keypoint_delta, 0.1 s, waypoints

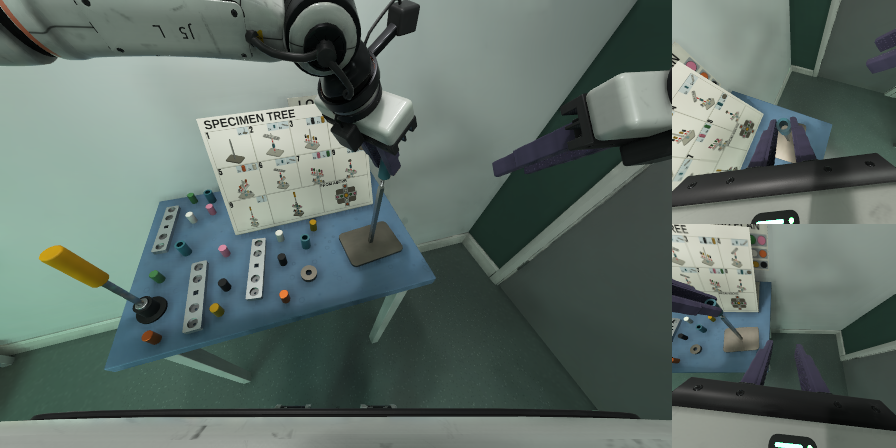R 281 206 292, -8 82 57, 99 0 14, 41. L 94 246 356, 42 82 39, 69 0 -72, 24. Base. Head 0 50. Camera 1307, 0 76 65, 100 0 0

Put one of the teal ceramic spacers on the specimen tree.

R501499500497500499497501501 L499514501495499506507499494 E499499
